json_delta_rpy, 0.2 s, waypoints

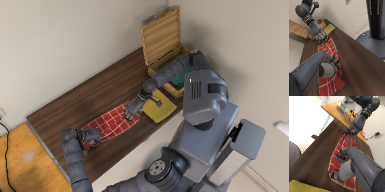R 395 -79 39, 0 0 -100, 34 94 0, 40, tips 15 19 124, 21 75 125, 4 74 125, -13 75 122, -28 77 109. L 480 169 45, 0 1 -100, 33 94 1, 0, tips 20 -54 120, 22 -61 126, 7 -46 124, -12 -49 122, -28 -52 109. Base. Camera 14 508 1266, 28 -49 -82, -84 -54 4

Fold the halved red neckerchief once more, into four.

{"right": {"position": {"x": 2.4, "y": 5.1, "z": -12.4}, "rotation": {"roll": -0.1, "pitch": -0.2, "yaw": 2.6}, "thumb": {"thumb_x": -0.1, "thumb_y": 0.0, "thumb_z": 0.5}, "index": {"index_x": 0.5, "index_y": -0.1, "index_z": 0.1}, "middle": {"middle_x": -0.4, "middle_y": -0.1, "middle_z": 0.0}, "ring": {"ring_x": -0.3, "ring_y": 0.3, "ring_z": -0.1}, "little": {"little_x": 0.1, "little_y": 0.1, "little_z": 0.0}}, "left": {"position": {"x": 0.1, "y": 0.1, "z": -0.1}, "thumb": {"thumb_x": 0.2, "thumb_y": -25.1, "thumb_z": -16.7}, "index": {"index_x": -2.3, "index_y": 21.1, "index_z": -8.8}, "middle": {"middle_x": -1.4, "middle_y": 7.2, "middle_z": -4.1}, "ring": {"ring_x": 0.0, "ring_y": 0.1, "ring_z": 0.0}, "little": {"little_x": 0.5, "little_y": 0.4, "little_z": 0.0}}}
